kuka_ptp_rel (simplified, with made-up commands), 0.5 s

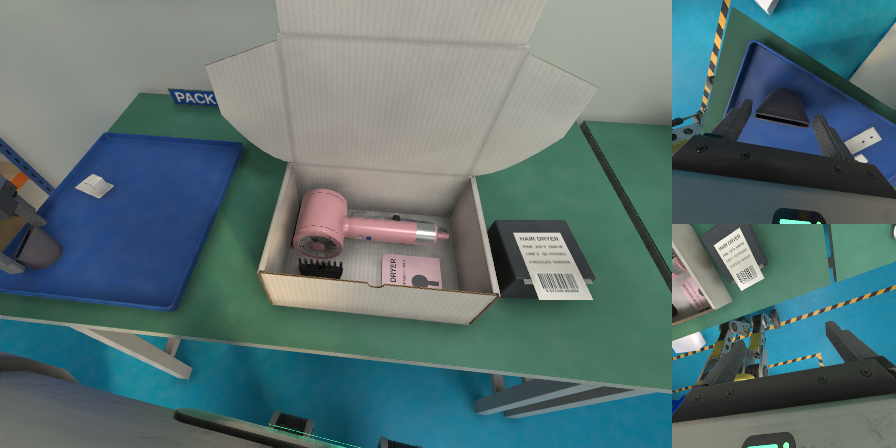R joints 106 88 -78 130 -71 111 -134, 280 -340 299, 0 0 -100, 0 -100 0, 110. L joints 102 98 -125 86 90 -66 -80, 282 591 47, 0 0 -100, 93 36 0, 85. Torso joints 434. Base. Head 12 54. Camera 112 15 497, 57 12 -81, 21 -98 0

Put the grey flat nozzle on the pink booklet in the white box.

L: PTP_REL {A1 -0.13, A2 -0.17, A3 -0.17, A4 -0.12, A5 0.13, A6 0.28, A7 -0.01}
L: GRIP(83.0)
